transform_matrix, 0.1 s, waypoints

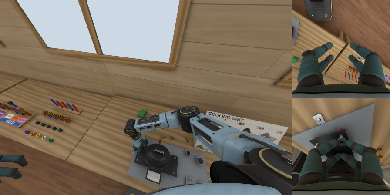R 346 -60 61, -26 -20 -94, 62 -78 0, 18, tips 19 -16 131, 19 18 131, -19 5 128, -19 -6 128. L 308 414 352, -2 -2 -100, 0 100 -2, 40, tips 18 28 131, 19 -28 131, -19 -28 131, -19 28 131. Base. Camera 131 -20 772, 67 -20 -72, -28 -96 0
right matrix: 0.739 0.622 -0.258 0.346 0.588 -0.783 -0.203 -0.060 -0.328 -0.002 -0.945 0.061; gripper: 0.018; thumb: 0.019 -0.016 0.131; index: 0.019 0.018 0.131; middle: -0.019 0.005 0.128; ring: -0.019 -0.006 0.128
left matrix: -1.000 -0.004 -0.016 0.308 -0.004 1.000 -0.018 0.414 0.016 -0.018 -1.000 0.352; gripper: 0.040; thumb: 0.018 0.028 0.131; index: 0.019 -0.028 0.131; middle: -0.019 -0.028 0.131; ring: -0.019 0.028 0.131
base: 0.000 0.000 0.000

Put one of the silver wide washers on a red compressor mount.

right matrix: 0.739 0.622 -0.258 0.344 0.587 -0.783 -0.206 -0.060 -0.330 0.001 -0.944 0.058; gripper: 0.003; thumb: 0.018 0.000 0.124; index: 0.018 -0.007 0.119; middle: -0.019 -0.011 0.119; ring: -0.019 0.010 0.119
left matrix: -1.000 -0.004 -0.016 0.308 -0.004 1.000 -0.017 0.415 0.016 -0.017 -1.000 0.351
